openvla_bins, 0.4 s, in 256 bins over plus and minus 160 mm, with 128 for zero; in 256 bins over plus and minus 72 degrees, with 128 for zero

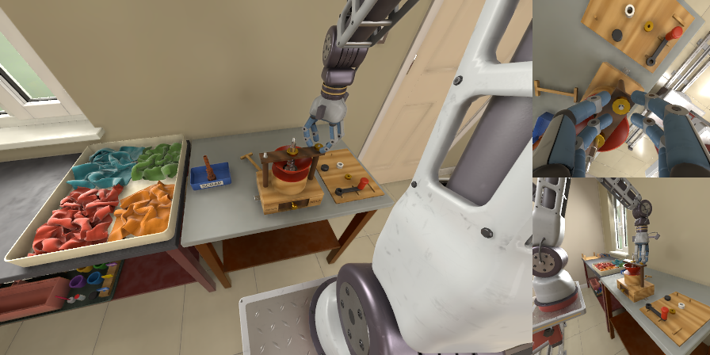R 170 -109 575, 0 68 73, 73 50 -47, 28, tips 19 -22 147, 18 22 147, -18 21 147, -18 -22 147. Camera 583, 0 -68 -73

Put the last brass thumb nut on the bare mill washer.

132 113 115 128 111 110 61 128 128 128 128 128 128 128 128 128 128 128 128
